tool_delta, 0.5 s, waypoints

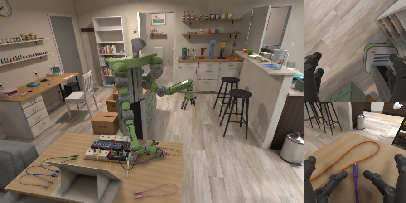R 49 958 1079, 80 46 39, 43 0 -90, 126, tips 18 -82 143, 18 83 143, -18 24 147, -18 -25 147. L 347 795 1548, 0 100 0, -79 0 -61, 126, tips 18 74 147, 18 -74 147, -18 -74 147, -18 74 147. Base. Camera 1775, -2 43 90, 100 4 0

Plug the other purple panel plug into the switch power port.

R493500507499500501500t500500500i500499500m500501499r500500500 L500500500 B500500500
